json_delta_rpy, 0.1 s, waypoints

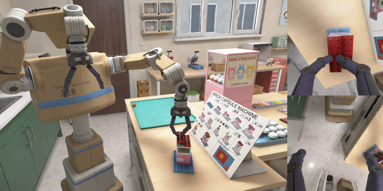R 342 -55 419, 0 0 -100, 0 100 0, 126, tips 0 -74 146, 0 74 147. L 512 316 150, 1 0 -100, 72 69 0, 6, tips 0 10 146, 0 -13 148. Base. Camera 1053 -289 629, -76 56 -33, 60 80 -4

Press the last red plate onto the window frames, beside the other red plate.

{"right": {"position": {"x": -0.8, "y": -0.1, "z": -0.3}, "rotation": {"roll": 0.1, "pitch": -0.1, "yaw": 0.0}}, "left": {"position": {"x": -0.7, "y": 0.1, "z": -0.2}, "rotation": {"roll": 0.0, "pitch": 0.1, "yaw": 0.1}, "grip": 0.00, "thumb": {"thumb_x": 0.0, "thumb_y": -15.3, "thumb_z": -7.9}, "index": {"index_x": 0.0, "index_y": 25.4, "index_z": -12.9}}, "base": {"forward": -0.6, "left": 0.3, "turn_left": 0.0}}
